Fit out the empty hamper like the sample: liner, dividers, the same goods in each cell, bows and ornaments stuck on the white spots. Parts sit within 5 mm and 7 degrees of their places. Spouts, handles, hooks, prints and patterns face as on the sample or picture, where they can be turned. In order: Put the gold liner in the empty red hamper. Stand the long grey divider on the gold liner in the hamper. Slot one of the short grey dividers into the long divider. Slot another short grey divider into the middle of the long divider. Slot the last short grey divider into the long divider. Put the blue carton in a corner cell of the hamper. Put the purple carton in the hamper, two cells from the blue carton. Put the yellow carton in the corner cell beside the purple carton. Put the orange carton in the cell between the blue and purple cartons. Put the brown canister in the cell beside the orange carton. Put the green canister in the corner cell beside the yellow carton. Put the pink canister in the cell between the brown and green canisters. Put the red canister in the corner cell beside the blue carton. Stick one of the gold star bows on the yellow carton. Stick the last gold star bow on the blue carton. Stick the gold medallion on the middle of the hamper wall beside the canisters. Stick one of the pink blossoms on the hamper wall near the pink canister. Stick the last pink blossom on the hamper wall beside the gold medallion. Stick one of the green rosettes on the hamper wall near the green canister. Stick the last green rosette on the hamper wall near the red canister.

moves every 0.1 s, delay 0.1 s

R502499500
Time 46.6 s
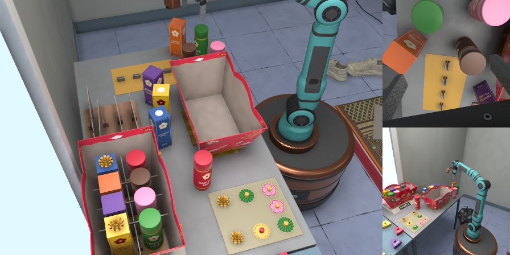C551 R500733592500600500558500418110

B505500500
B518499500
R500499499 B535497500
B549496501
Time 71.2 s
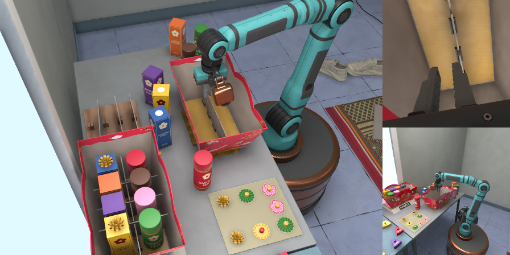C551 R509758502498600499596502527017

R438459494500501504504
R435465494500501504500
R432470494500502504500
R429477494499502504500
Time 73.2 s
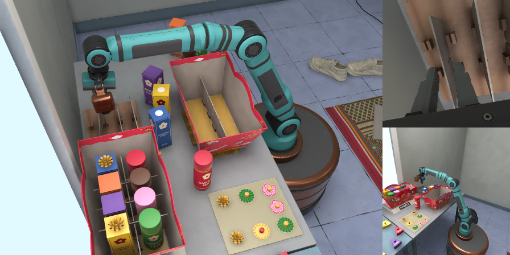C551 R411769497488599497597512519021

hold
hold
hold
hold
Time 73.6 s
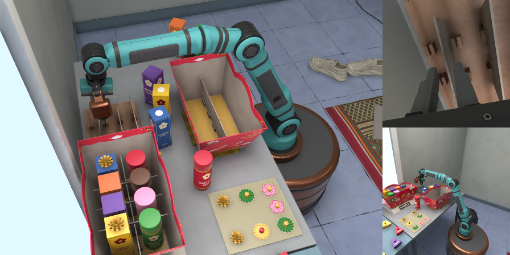C551 R409772497488599497597513519021

hold
hold
R502498499
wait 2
R502502499
R501508499
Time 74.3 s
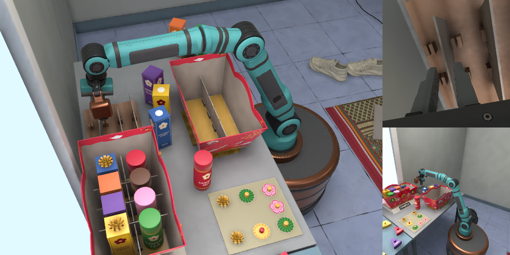C551 R409773496488599497597513519021

R500517498
R498523499
R498522499
R499518499
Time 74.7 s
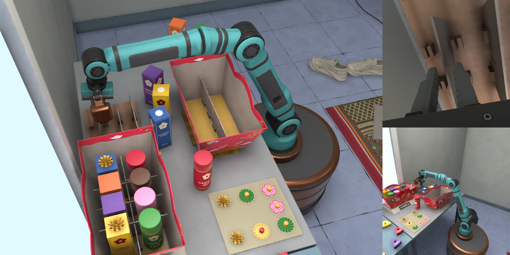C551 R409779496488599498597513519021

R500510499
hold
hold
R501499500500500500479
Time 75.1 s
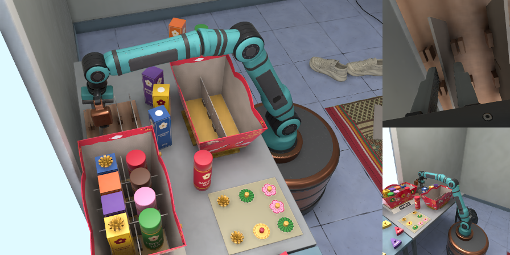C551 R408782496488599498597513519021

hold
hold
hold
hold
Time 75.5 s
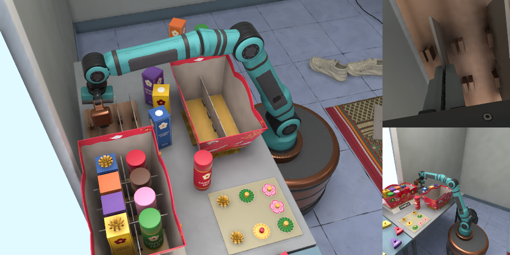C551 R408782496488599498597513519002

hold
R503491500
R504481500
R506463501
R509448502
R515437503
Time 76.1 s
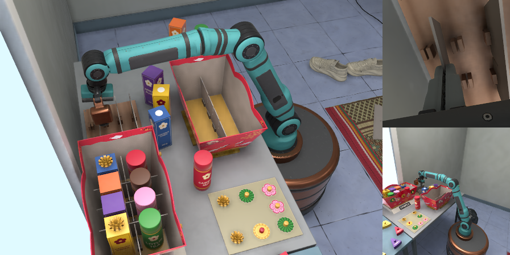C551 R409776496488599497597513519002

R523433505500501500500
R535436508500503500500
R545442511499507500500
R554450513498514500500
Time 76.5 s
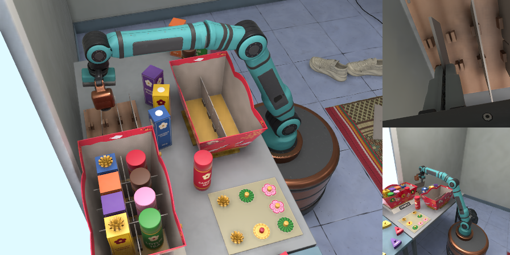C551 R416756498488599498598513518002

R559456515498520499500
R563462516497525499500
R565466516497528498500
R567470517497529497500
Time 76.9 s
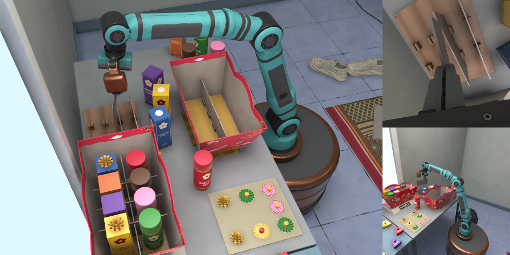C551 R434743502488599498599512496002

R569473517497529497500
R570476517498529496500
R571479517498529496500
R572481517498530496500
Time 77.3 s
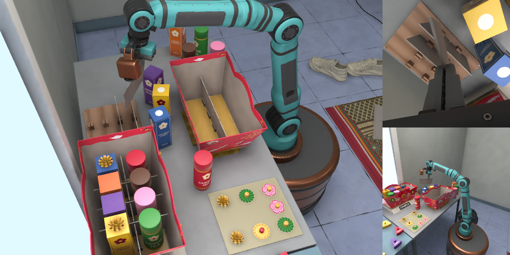C551 R455735507490599498593509465002

R572484517498530496500
R573486518499530497500
R573489517499529497500
R573492517499529497500
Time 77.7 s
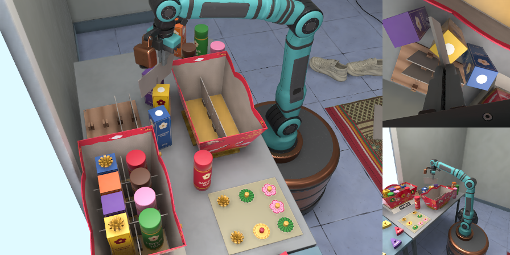C551 R477730513493600499577504437002

R573495517499529496500
R573499517499530496500
R573503517500530496500
R572510516500528497500
